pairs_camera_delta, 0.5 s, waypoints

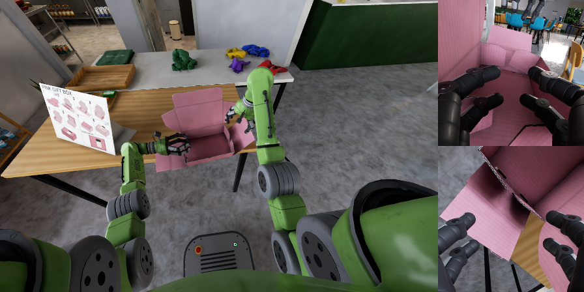R 94 -106 691, -15 40 91, -88 -48 7, 80, tips 18 -48 147, 18 48 147, -18 48 147, -18 -48 146. L -158 -16 730, 97 -15 20, 25 71 -66, 30, tips 19 27 146, 18 -20 146, -18 -17 145, -18 19 146. Base. Camera 1473, 0 -59 -80

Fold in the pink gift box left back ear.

R: position x=+58 y=+1 z=-6 rotation rx=+5.1 ry=-14.3 rz=-13.8 grip=-1 thumb thumb_x=+0 thumb_y=+0 thumb_z=+0 index index_x=+0 index_y=+0 index_z=+0 middle middle_x=+0 middle_y=+0 middle_z=+0 ring ring_x=+0 ring_y=+0 ring_z=+0 | L: position x=+0 y=+2 z=+7 rotation rx=+1.3 ry=-0.2 rz=+0.2 grip=-1 thumb thumb_x=+0 thumb_y=+0 thumb_z=+0 middle middle_x=+0 middle_y=-3 middle_z=+1 ring ring_x=+0 ring_y=+1 ring_z=+0
